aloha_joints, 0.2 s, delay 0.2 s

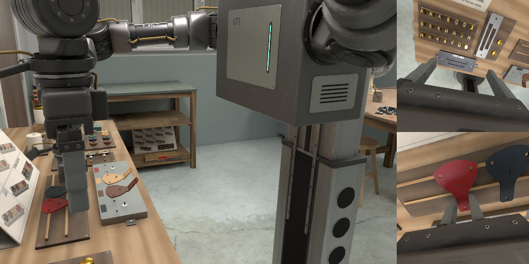R joints 88 19 -121 86 -58 1 -20, 544 -187 26, 0 0 -100, -4 -100 0, 26. L joints 117 31 -115 101 -75 20 158, 535 249 272, 0 0 -100, 0 -100 0, 110. Torso joints 732. Base. Camera 539 655 450, -38 -88 -29, -92 39 1
[2.034, 0.533, -2.010, 1.761, -1.307, 0.352, 2.759, 1.00, 1.544, 0.329, -2.116, 1.494, -1.013, 0.018, -0.352, 0.23, 0.732, 0.000, 0.000, 0.000]

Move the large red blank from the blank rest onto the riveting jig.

[2.034, 0.531, -2.009, 1.763, -1.307, 0.352, 2.761, 1.00, 1.597, 0.438, -2.104, 1.665, -1.046, -0.019, -0.314, 0.00, 0.732, 0.000, 0.000, 0.000]
